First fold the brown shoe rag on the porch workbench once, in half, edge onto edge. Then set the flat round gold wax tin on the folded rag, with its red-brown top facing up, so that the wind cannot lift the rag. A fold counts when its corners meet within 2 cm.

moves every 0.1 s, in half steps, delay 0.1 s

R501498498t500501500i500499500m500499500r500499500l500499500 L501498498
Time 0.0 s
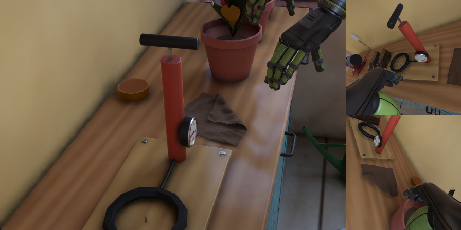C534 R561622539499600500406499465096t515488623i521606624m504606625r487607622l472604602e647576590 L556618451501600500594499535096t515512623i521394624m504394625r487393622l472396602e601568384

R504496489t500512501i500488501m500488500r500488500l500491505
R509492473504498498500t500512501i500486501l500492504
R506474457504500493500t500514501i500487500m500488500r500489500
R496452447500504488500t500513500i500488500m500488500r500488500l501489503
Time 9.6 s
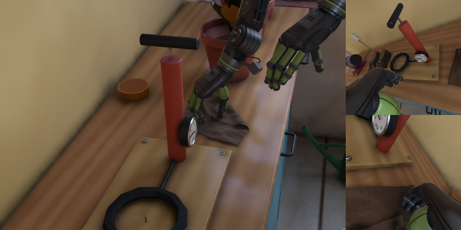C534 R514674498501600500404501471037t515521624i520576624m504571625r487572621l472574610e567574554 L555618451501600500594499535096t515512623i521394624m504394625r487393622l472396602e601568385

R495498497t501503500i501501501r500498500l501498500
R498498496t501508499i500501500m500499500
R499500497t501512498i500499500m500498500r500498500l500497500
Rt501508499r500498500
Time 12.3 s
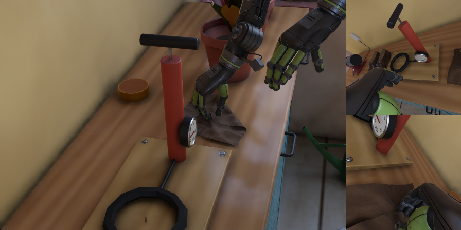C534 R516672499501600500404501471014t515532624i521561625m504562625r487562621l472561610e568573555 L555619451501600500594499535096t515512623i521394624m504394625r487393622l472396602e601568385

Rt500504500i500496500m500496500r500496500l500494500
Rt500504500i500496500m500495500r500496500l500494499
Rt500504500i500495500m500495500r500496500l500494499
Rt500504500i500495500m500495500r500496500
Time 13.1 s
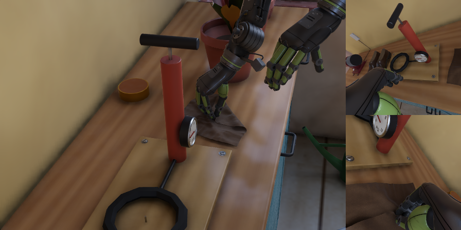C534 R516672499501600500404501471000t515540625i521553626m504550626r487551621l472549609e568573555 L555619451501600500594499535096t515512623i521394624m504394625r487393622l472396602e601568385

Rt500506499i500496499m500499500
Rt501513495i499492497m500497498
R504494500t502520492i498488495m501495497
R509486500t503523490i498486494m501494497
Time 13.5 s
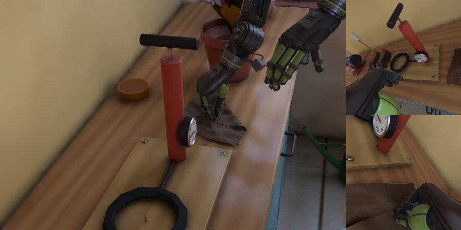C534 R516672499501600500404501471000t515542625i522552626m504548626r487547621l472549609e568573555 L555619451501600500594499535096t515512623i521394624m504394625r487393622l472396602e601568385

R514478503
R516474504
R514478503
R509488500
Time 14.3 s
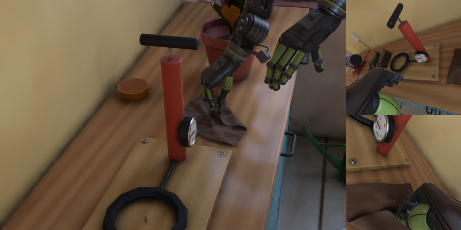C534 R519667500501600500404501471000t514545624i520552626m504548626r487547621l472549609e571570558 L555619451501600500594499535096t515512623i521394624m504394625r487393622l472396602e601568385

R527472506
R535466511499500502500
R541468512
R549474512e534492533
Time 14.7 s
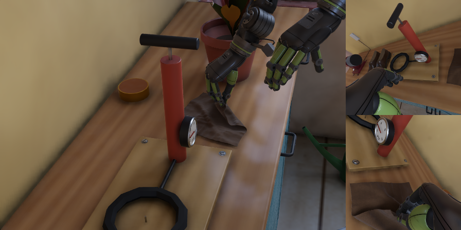C534 R524663501501600500404501471000t514545624i520552626m504548626r487547621l472549609e575568562 L555619451501600500594499535096t515512623i521394624m504394625r487393622l472396602e601568385

R557484514e535500536
R560496516e535514540
R560506516e531524538
R554516515e526532535
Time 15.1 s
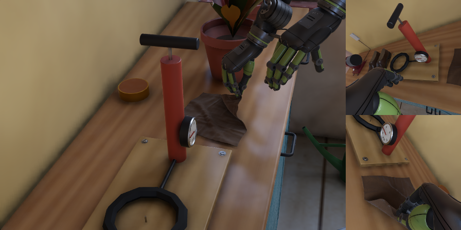C534 R535660505500600500404500471000t514545624i520552626m504548626r487547621l472549609e583568571 L555618451501600500594499535096t515512623i521394624m504394625r487393622l472396602e601568385

R548522513e522536531
R542526510e517536526
R539528508e514536520
R533528507e512534516
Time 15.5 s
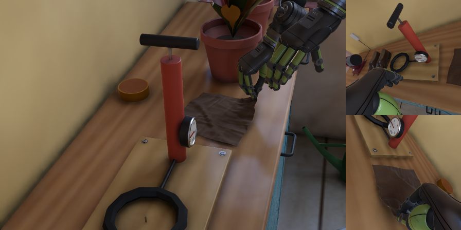C534 R546666508500600500404500471000t514545624i520552626m504548626r487547621l472549609e589578579 L555619451501600500594499535096t515512623i521394624m504394625r487393622l472396602e601568385

R528526507e512530516
R522522506e509524512
R517516503e507518511
R511508501e504510505
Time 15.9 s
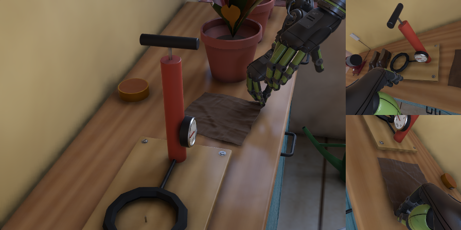C534 R551671510500600500404500471000t514545624i520552626m504548626r487547621l472549609e591583581 L555618451501600500594499535096t515512623i521394624m504394625r487393622l472396602e601568385

Re502502501
hold
hold
R504500498t503519492i499487495
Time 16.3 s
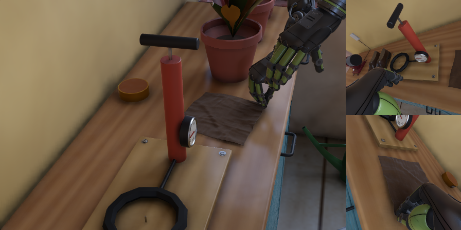C534 R552672510501600500404500471000t514545624i520552626m504548626r487547621l472549609e591584582 L555619451501600500594499535096t515512623i521394624m504394625r487393622l472396602e601568385

R505500499t503511495i500493497m500500498r500505501l500504501
R507500499t502496499i501506501m500511502r500511501l499510501
R509498500499500502500t501486500i501512500m500514500r500514501l500515501
R514498503t501484501i500513500m500511500r501509500
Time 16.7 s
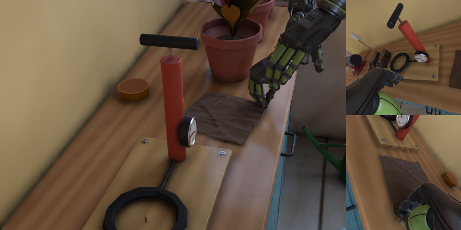C534 R553673510500600500404500471000t514543623i521555626m504554626r487554622l471556610e591585582 L555618451501600500594499535096t515512623i521394624m504394625r487393622l472396602e601568385

R517498503t501487501i500509499m500507499r501508499l501506499
R519498504t500495500i500503499r500505499l501504499
R517496503t500499500
R511496501i500499500m500501500
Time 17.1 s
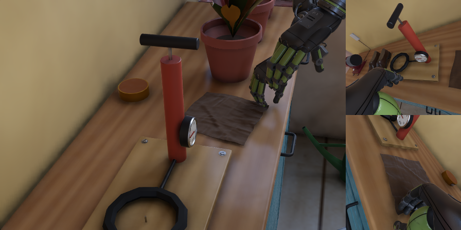C534 R556673511500600500404500471020t515529624i521565625m504564625r488564621l473566609e595587584 L555618451501600500594499535096t515512623i521394624m504394625r487393622l472396602e601568385

hold
hold
hold
R501488498e500490500 L503488499e499488502
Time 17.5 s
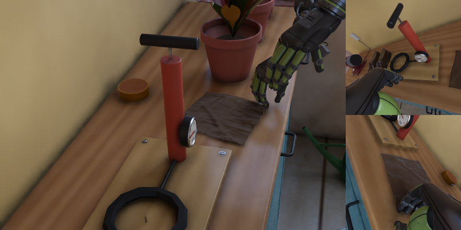C534 R557672512500600500404500471020t515529624i521564625m504564625r487565621l473567609e595586584 L555619451501600500594499535096t515512623i521394624m504394625r487393622l472396602e601568385

R501472498e500474500 L503470499e499472502
R503456499e500456500 L503456499e499460502
R504448498e499444497 L504450498e499454502
R504446498e499442497 L504448498e501454503
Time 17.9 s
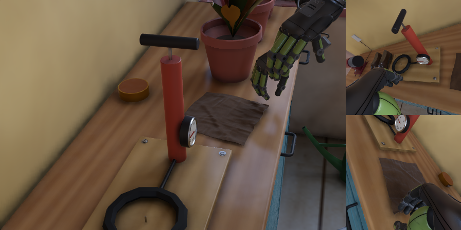C534 R557665512500600500404500471020t515529624i521564625m504564625r487565621l473567609e595580584 L555611451501600500594499535096t515512623i521394624m504394625r487393622l472396602e601563385

R503454499e501454498 L504454498e501458503
R501466498e501470503 L503466499e498466503
R503482499e502490504 L503480499e496476502
Re502502504
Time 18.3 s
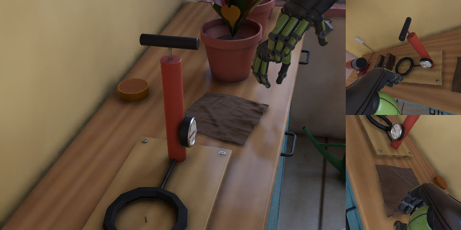C534 R557657512500600500404500471020t515529624i521564625m504564625r487565621l473567609e595570584 L555603451501600500594499535096t515512623i521394624m504394625r487393622l472396602e601553385

hold
hold
hold
R493502501496502500500t500498500i500503500m500503500r500503500l500502500
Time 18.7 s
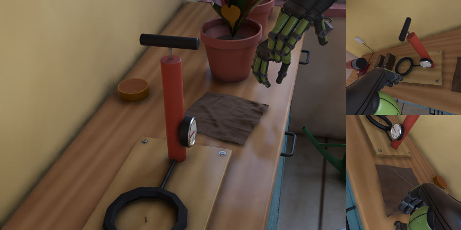C534 R557657512500600500404500471020t515529624i521564625m504564625r487565621l473567609e595571584 L555603451501600500594499535096t515512623i521394624m504394625r487393622l472396602e601552385

R479510504490508501500t500495500i500505500m500505500r500505500l500505500
R465520510485514503500t500496500
R456526512482518503500
R457524510479522504500
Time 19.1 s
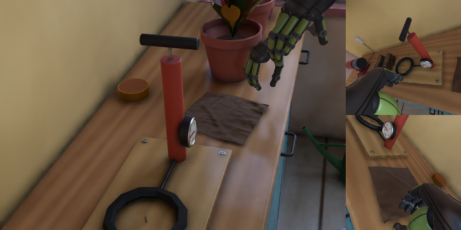C534 R551660513499600491402497478029t515525624i521569625m504569625r487569621l473571609e597574586 L555603451501600500594499535096t515512623i521394624m504394625r487393622l472396602e601552385

R459516507478526506500
R461508501480528507500
R460504498483528506500 L504498498
R456500493486530504500
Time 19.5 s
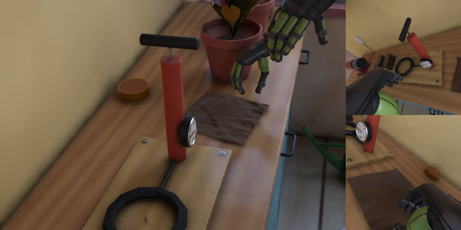C534 R541664514492597476400491499029t515525624i521569625m504569625r487570621l473572609e604589588 L555603451501600500594499535096t515512623i521394624m504394625r487393622l472396602e601552384

R450496487492532502500
R441492482497532501500
R435492484502532497500
R432490482508530493500
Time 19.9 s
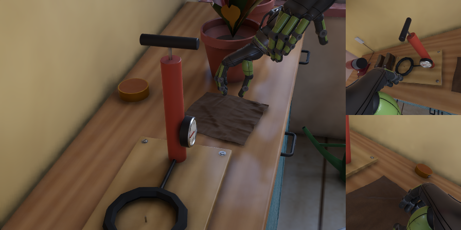C534 R527664511485596475404492526029t515525624i521569625m504569625r487570621l473572609e604616579 L555603451501600500594499535096t515512623i521394624m504394625r487393622l472396602e601552384

R431490484514528492500
R433492489518526489500
R438496495520524489500
R451506502521518487500
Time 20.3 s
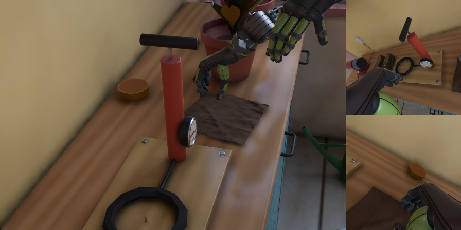C534 R512663509490599489410496544029t515525624i521569625m504569625r487570621l473572609e590627561 L555603451501600500594499535096t515512623i521394624m504394625r487393622l472396602e601552385

R463516509519512483500
R478518510512506486500
R490514506507502492500
hold
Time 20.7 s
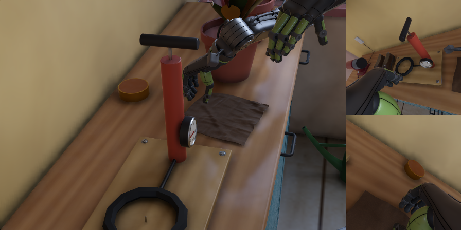C534 R506667511499600499413500549029t515525624i521569625m504569625r487570621l473572609e584628554 L555603451501600500594499535096t515512623i521394624m504394625r487393622l472396602e601552385

R503500499
R503498499502500501500
hold
hold
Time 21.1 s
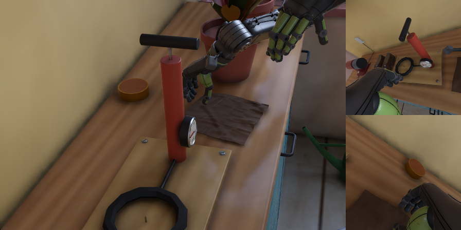C534 R506668511500600500413500549029t515525624i521569625m504569625r487570621l473572609e583628553 L555603451501600500594499535096t515512623i521394624m504394625r487393622l472396602e601552385

R502502501500502500500
R502506501
R502508501
R502508501
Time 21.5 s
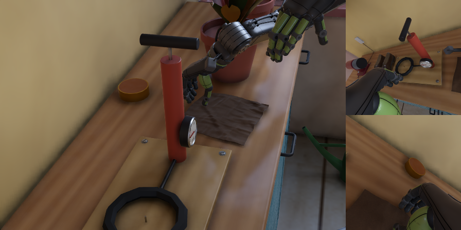C534 R506669512500600500413500550029t515525624i521569625m504569625r487570621l473572609e583629553 L555603451501600500594499535096t515512623i521394624m504394625r487393622l472396602e601552385

R503508502500502500500
R504508500
R503508499
R503508499
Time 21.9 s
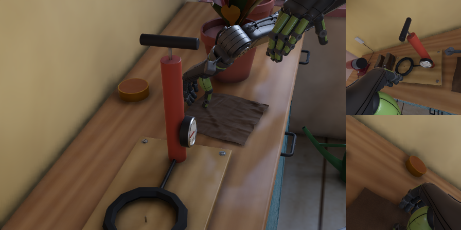C534 R506671512500600500414500551029t515525624i521569625m504569625r487570621l473572609e584629553 L555603451501600500594499535096t515512623i521394624m504394625r487393622l472396602e601552385

R503508499
R503508499
R501508498
R501508498e497498501
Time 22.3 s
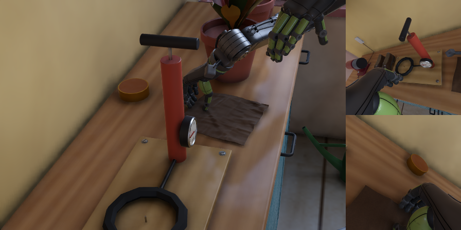C534 R506674512500600500414500551029t515525624i521569625m504569625r487570621l473572609e584630552 L555603451501600500594499535096t515512623i521394624m504394625r487393622l472396602e601552385

R503508499
R504512500
R503498499500500500500
hold
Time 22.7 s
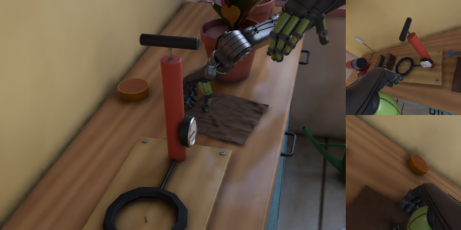C534 R506674512500600500414500551029t515525624i521569625m504569625r487570621l473572609e584630552 L556603451501600500594499535096t515512623i521394624m504394625r487393622l472396602e601552385

Ri500501500
hold
hold
Rm500501501
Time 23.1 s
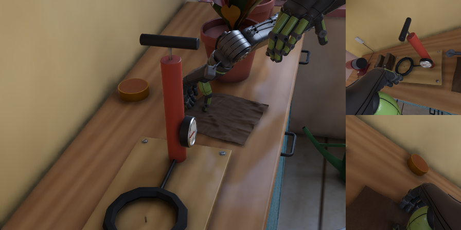C534 R506674512500600500414500551029t515525624i521569625m504569625r487570621l473572609e584630553 L555603451501600500594499535096t515512623i521394624m504394625r487393622l472396602e601552385

Rt500505500i500496500m500496500r500495500l500495500
R505500499
R509502496t500505500i500496500m500495500r500495500l500495500
R509502496t500504500i500496500m500496500r500495500l500495500
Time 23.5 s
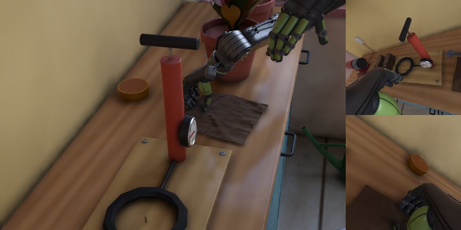C534 R506674512500600500414500551021t515529624i521566625m504565625r487565621l473567609e584630553 L555603451501600500594499535096t515512623i521394624m504394625r487393622l472396602e601552385

R509502496t500504500i500496500m500496500r500495500l500495500
R509504496t500504500i500496500m500495500r500495500l500495500
R509504496t500504500i500496500m500496500r500495500l500495500
R510504494t500504500i500496500m500496500r500495500l500495500
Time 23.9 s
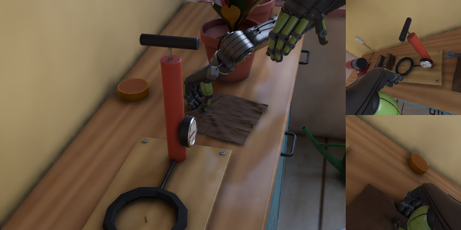C534 R507674511499600500414499551012t515533624i521562625m504560625r487559622l472561609e585630553 L555603451501600500594499535096t515512623i521394624m504394625r487393622l472396602e601552385

R510504494t500504500i500496500m500496500r500495500l500495500
R510506494t500504500i500496500m500496500r500495500l500495500
R510506494t500504500i500496500m500496500r500495500l500495500
R512504495t500504500i500496500m500496500r500495500l500495500
